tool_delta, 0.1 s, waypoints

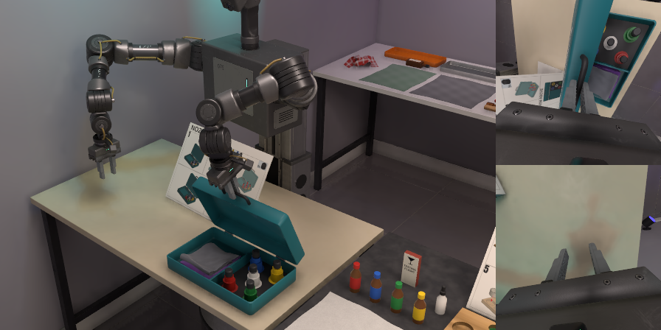R -540 1107 2029, 0 100 0, -66 0 -75, 40. L -57 943 1592, 22 95 23, -63 32 -71, 10. Base. Camera 1230, -1 47 88, 100 2 0

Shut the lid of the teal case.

R500500500 L499520502500500500498 B500500501
